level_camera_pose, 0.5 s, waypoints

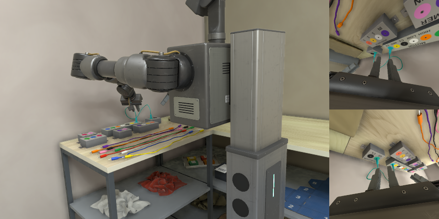R -22 239 1549, -64 77 -7, 12 0 -99, 19. L -179 245 1398, 12 70 71, -98 0 17, 19. Base. Camera 380, -1 18 98, 100 5 0
R494560637436577493512500401019 L455561599512570571402500517019 B500500500

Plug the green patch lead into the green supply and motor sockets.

R516544616469594489535500406019 L466544569515592535409499541016
